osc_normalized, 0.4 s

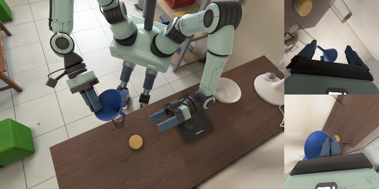R 477 -19 232, 50 64 -59, 17 -74 -66, 9. L 437 204 174, 71 -70 -10, 46 35 81, 94. Camera 640 158 750, -46 -7 -89, -32 94 9

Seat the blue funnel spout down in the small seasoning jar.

[-0.025, 0.059, 0.059, -0.302, -0.166, 0.221, 1.00, 0.000, 0.000, 0.000, 0.000, 0.000, 0.000, -1.00]
